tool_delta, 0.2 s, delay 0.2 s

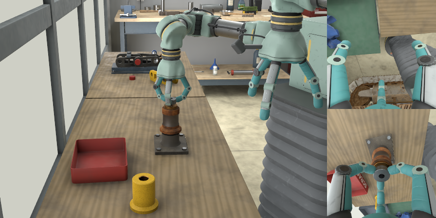R 25 442 1263, 0 100 0, 78 0 -63, 29, tips 0 -22 131, 19 13 131, -21 10 132. L 239 275 796, 0 100 0, -46 0 89, 142, tips 0 82 147, 71 -41 147, -71 -41 147. Base. Camera 1448, 0 34 94, 100 0 0

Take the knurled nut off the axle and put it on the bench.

R500500498500500366485t500518488i478483480m527488479 L500500500500500500500 B500500500
